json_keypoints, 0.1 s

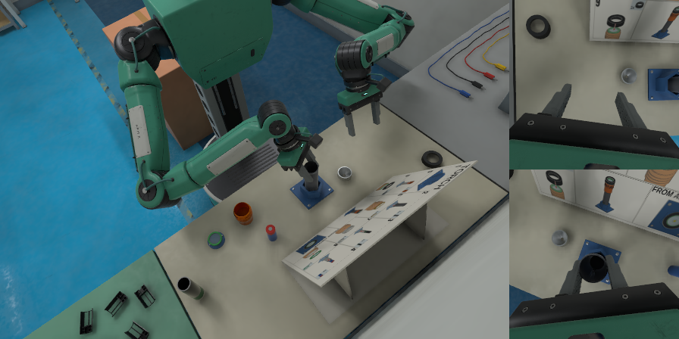R 572 -13 113, 36 24 -90, 55 -83 -1, 38. L 542 199 121, 42 -5 -91, -11 -99 0, 73. Base. Camera 946 -290 868, -52 17 -84, 51 85 -15
{"right": {"points": [529.2, -41.8, 221.0, 556.5, 11.6, 113.1, 588.4, -36.6, 112.8]}, "left": {"points": [492.2, 204.4, 229.4, 537.4, 152.5, 120.6, 547.4, 245.0, 120.5]}, "base": [0.0, 0.0, 0.000]}

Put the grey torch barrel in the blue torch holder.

{"right": {"points": [529.3, -41.7, 219.1, 550.8, 20.4, 111.2, 594.2, -45.4, 110.8]}, "left": {"points": [492.6, 204.2, 229.2, 537.6, 152.5, 120.4, 547.7, 244.9, 120.3]}}
